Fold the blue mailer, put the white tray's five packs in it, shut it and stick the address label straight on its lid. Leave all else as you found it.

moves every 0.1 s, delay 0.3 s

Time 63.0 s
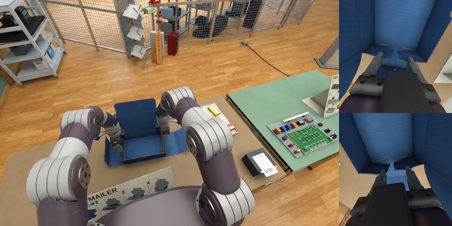C551 R491705375500600500477500597055e509592336 L429708360500600500520500402066e436597316

R533500498493528511493 L501515497
R532504497493528511500
R532505496494528511493 L500515496
R532504497494528510500
R532504496494528510493
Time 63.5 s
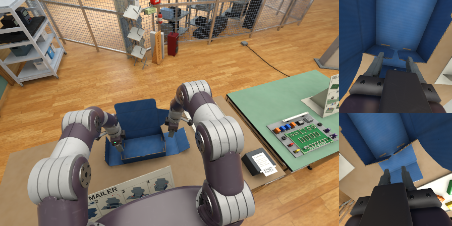C550 R504700376482598494517509598034e524589341 L429709363499600501521501402064e435598318

R531504496493528511500
R531504497493528511494
R531505498494528510500
R530506497494527510495
R525512497494527511500
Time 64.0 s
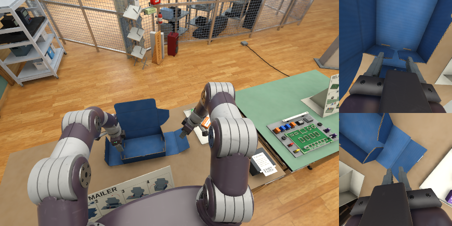C550 R521702374460592498560527576013e543591340 L429709363499600501521502402064e435598318

R518520497494526510500
R507527497495522508500
R498531497496517506493
R492532497497514505500 L500515496
R490530497498512504500
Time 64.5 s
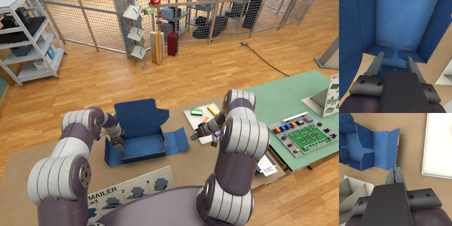C550 R534709372446583512580547537007e557601338 L428709363499600501521502402065e435598318

R493519498499508502500
R496508499
hold
hold
hold
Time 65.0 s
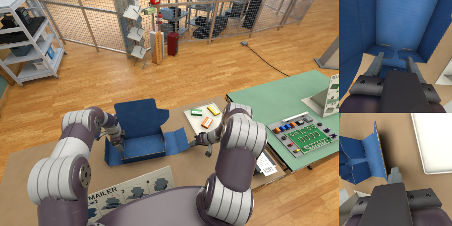C550 R532722371443579520582555518000e558612338 L429709363499600501521502402064e435598318

hold
hold
R498501502
hold
R498500501
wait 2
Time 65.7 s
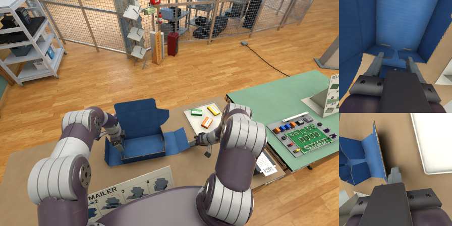C550 R531722371443580520582554518000e557612338 L429709363499600501521502402064e435598318

R486501498 L500514496
R474501496 L500513496499500499504
R469501495
R469500494 L500513495
R471497493499500500500 L500513495
R475489495499500498500
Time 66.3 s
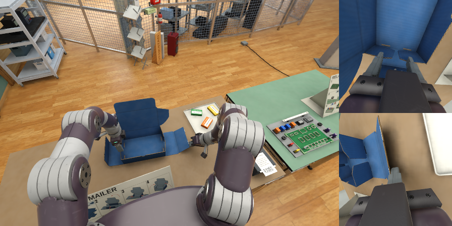C550 R524722370443580520582554518000e552611338 L428709363499600502521502402067e435598318

R481482497499499496500 L498509496
R484480497499499495500
R486479498498498494500
R485479497497498493500
R483481497497497493500
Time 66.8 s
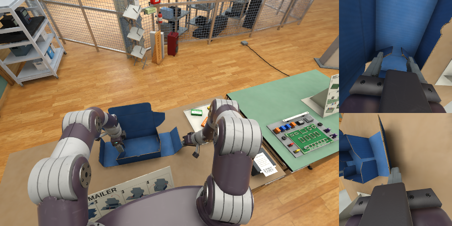C550 R514715367447582518584551518000e543602336 L429710362499600501521501402068e435598318

R481483497497497493500
R480484497496497493500
R480486497496498494500
R486491498498499496500
hold
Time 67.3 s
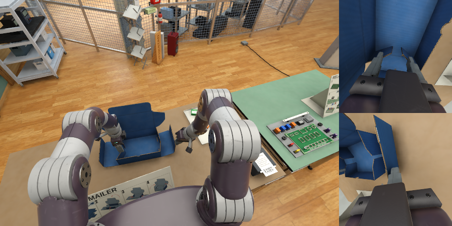C550 R506706365457590511590540519000e532590335 L429710362499600501521501402068e435598318

hold
R499499500
R500498501499500501510
R509491505498499502509 L498509496
R518485509496498505527 L498510496
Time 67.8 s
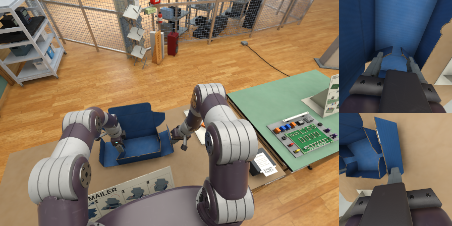C550 R503704364460591509591537519000e529587335 L429710362499600501521501402069e435598318

R524492513493497508500
R526504515491497510540 L499511496
R525514517490496511532
R522518515490496511500
R514513509493497507500
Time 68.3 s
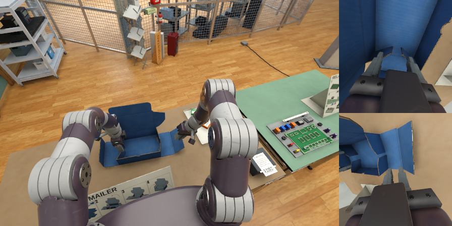C550 R512701370451587499586548519040e539589342 L429710362499600501521502402067e435598318

L498511495
hold
hold
R498500500
hold
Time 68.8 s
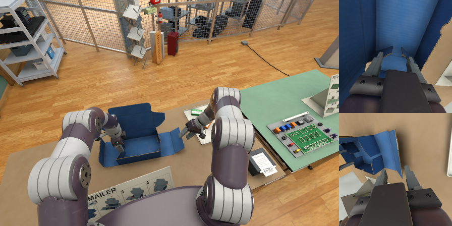C550 R519706374442581488579559517050e547601346 L429710362499600502521502402067e434598318

R498506499500501502497
R496516498501502504500
R492522498502502505496
R487522497501501504500
R482520496501501502495
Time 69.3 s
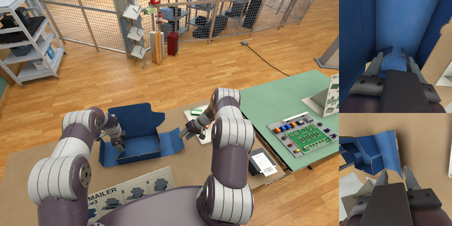C550 R518709374440579489578561516047e548604347 L429710362499600502521502402067e435598318

R480519495500501501500
R483513496500500501481
R490505498
R495500499501500500481
R497498499
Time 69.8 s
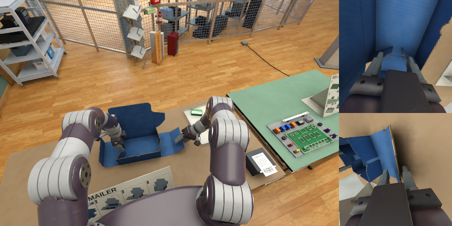C550 R511719372436576490575565516019e544614347 L429710362499600502521502402067e435598318

hold
hold
R499495500501500495500
R497487500502500489500
R494481500503500484500
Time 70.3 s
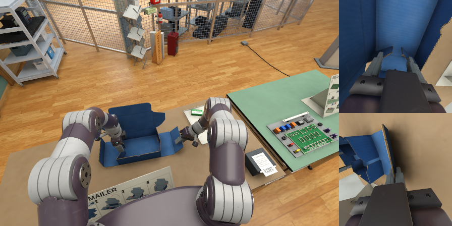C550 R509719372436576490574565516007e544614347 L429710362500600502521502402067e435598318

R492479499503500482500
R491479499503500482500
R489481499503499483500
R487482499503499484500
R485483498503499485500
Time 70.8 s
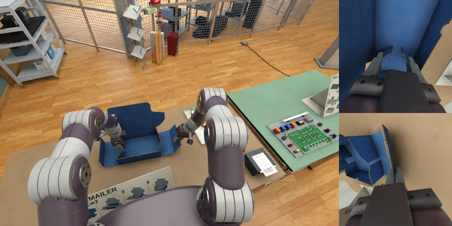C550 R507711371457590495589543518007e533597345 L429710362500600501521501402068e435598318

R483483498503500485500
R481484497503500485500
R480486497503499485500
R479488497502499485500
R478490497502500485500
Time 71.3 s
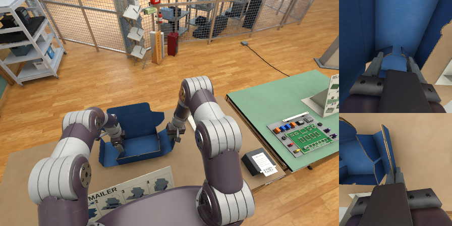C550 R500703370485599501597514520007e516584341 L429710362499600501521501402067e435598318

R478491496503500485500
R482493497502500489500
R490496499501500494500
hold
hold
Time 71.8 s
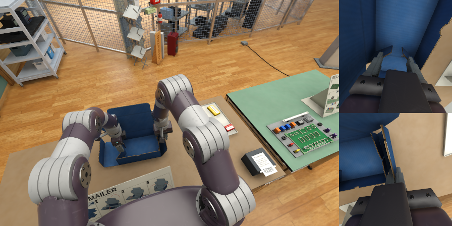C550 R491698368511599506597488520007e501582336 L429710362500600502521502402067e435598318

hold
R490498498501500494500
R481496496502500488500
R476497495503500485500
R479498496503500488500
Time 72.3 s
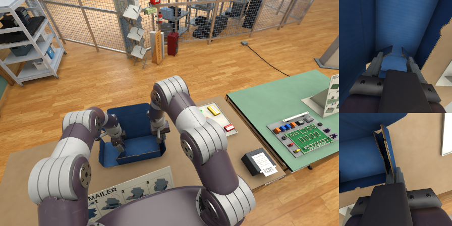C550 R489698368515599507597484520007e498582334 L429710362499600502521502402067e435598318

R494500499501499498500
R509501502499499509500
R519502504497500515500
R520501504497500516500
R519502503497501515500
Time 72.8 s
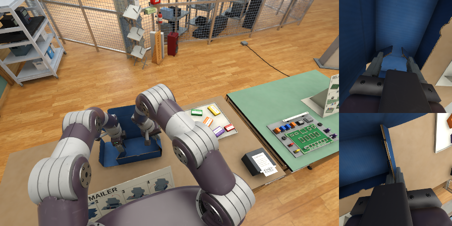C550 R485698367525596509594474520007e493585332 L430710362500600502521502402067e436598318

R518504503497501514500
R518506503497501514500
R518506503497500514510
R513503503498500510500
R507500501499500506515
